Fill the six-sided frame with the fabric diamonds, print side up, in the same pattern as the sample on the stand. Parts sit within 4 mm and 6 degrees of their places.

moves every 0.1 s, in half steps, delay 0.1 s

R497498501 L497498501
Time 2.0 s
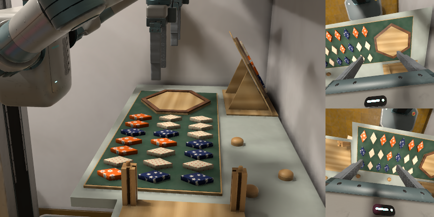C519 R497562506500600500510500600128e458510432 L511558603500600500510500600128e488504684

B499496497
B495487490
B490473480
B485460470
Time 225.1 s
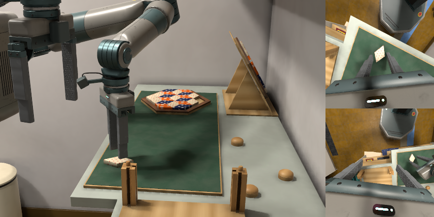C519 R445562432500600501537500593128e387510371 L470615493500600500452500588052e498526571

hold
hold
L499510502500502500500
L499520502
L498528503
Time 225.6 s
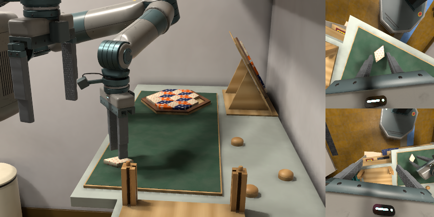C519 R445562432500600501537500593128e387510371 L470616494500600500453500588052e498526571

L499524502
L498518503
L499510502
hold
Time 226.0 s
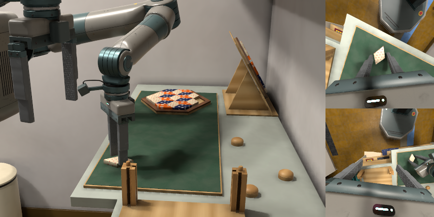C519 R446562432500600501537500593128e387510371 L470620494500600500453500588052e498529570

hold
hold
L499498502500500500460
L499498502500500500460
L499498502500500500460
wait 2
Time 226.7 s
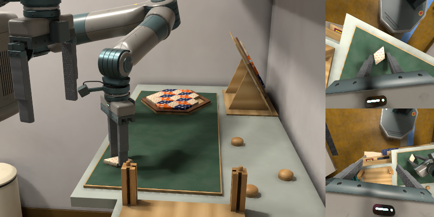C519 R446562432500600501537500593128e387510371 L470620494500600500453500588042e499530570

L499498502500500500490
L499490502500500500490
L499478502500500500490
L502464508499496497500
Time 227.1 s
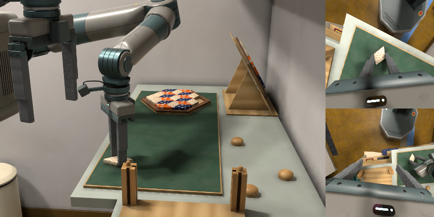C519 R446562432500600501537500593128e387510371 L470620494499600500453499588040e499530570

L507456522500490500500
L519456544500480500500
L533466567500470500500e495478580
L547478593500464500500e492486607
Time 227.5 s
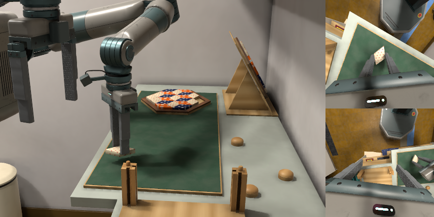C519 R445562432500600501537499593128e387510371 L472613498500600500447500585040e498526574

L558486612500462500500e486494630
L563492626500462500500
L565496631500462500500
L565498631503462499500
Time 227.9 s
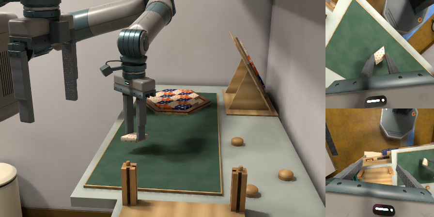C519 R446562432500600501537499593128e387510371 L481611516500600499430500571040e495524595

L565500631503460499500e459514636
L567500631503460499500
L567498631501460498500
L566498629501462498500
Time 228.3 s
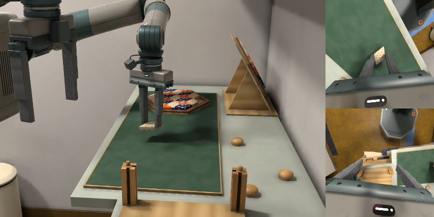C519 R446562432500600501537499593128e387510372 L492611538500600500415500553040e488527619

L566498629501462498500
L566498629503462499500e441522593
L567498631503462499500e440524587
L566498629503460499500e442522577
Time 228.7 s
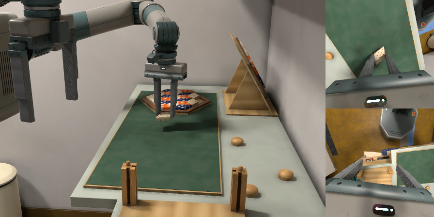C519 R446562432500600501537500593128e387510372 L503611561500600500406500533040e478532639

L566498629501460498500e445526569
L566498629501460498500e450524558
L567498631501462498500e453520550
L566498629503462499500
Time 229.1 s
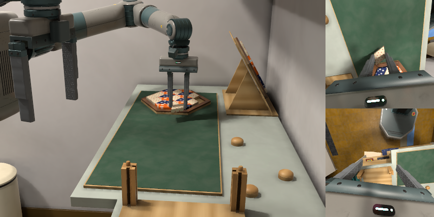C519 R446562432500600501537500593128e387509371 L514611583500600499401500510040e467536652

L567500628501462498500
L567500628501462498500
L567502628501462498500
L564502621503460499500
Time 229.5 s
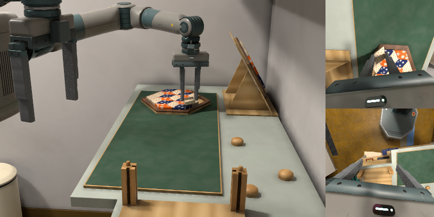C519 R446562432500600501537500593128e387510372 L526611605499600499401499488040e460540658

L557504609503460499500
L545504587503464499500e501498498
L531502561502472497500
L519498536502480497500
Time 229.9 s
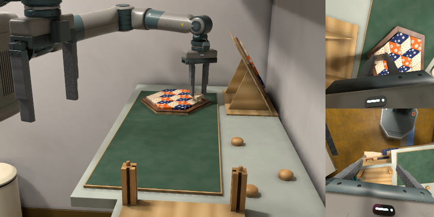C519 R446562432500600500537500593128e387510372 L535613623499600499406499466040e458542660

hold
hold
hold
hold
hold
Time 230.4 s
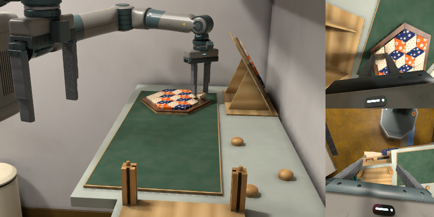C519 R446562432500600500537500593128e387510371 L536613626500600500408500460040e458541660

hold
L498496496
hold
L498496496
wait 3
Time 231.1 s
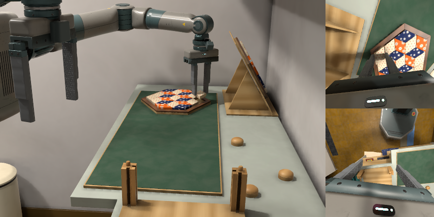C519 R446562432500600500537500593128e387510372 L536613626500600500408500460040e458541660

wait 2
L497504501
L496512502
L496516502
L496514502
L494510501
